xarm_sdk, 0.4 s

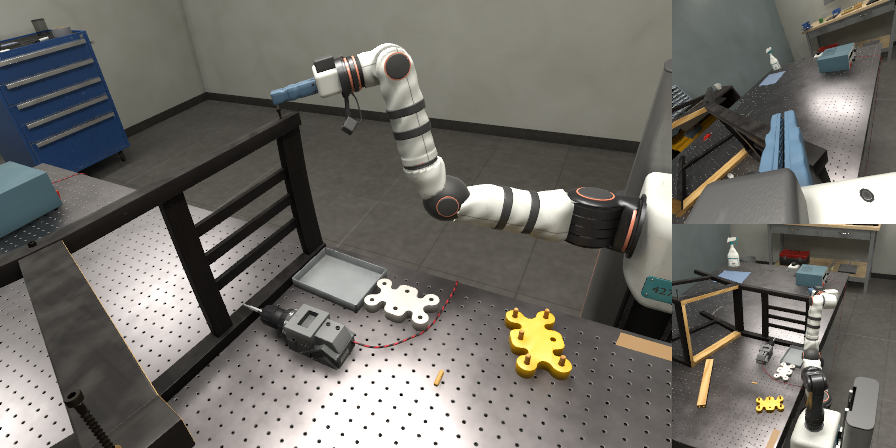R 252 -705 369, 60 -78 -16, -80 -59 -11, 3. Camera 876 -182 627, -68 -47 -56, -51 86 -10
arm.set_servo_cartesian([252.3, -704.6, 369.0, -144.6, -78.8, -88.2])
arm.set_gripper_position(25)

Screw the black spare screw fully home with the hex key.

arm.set_servo_cartesian([257.1, -705.1, 365.0, -172.5, -77.3, -98.6])
arm.set_gripper_position(0)
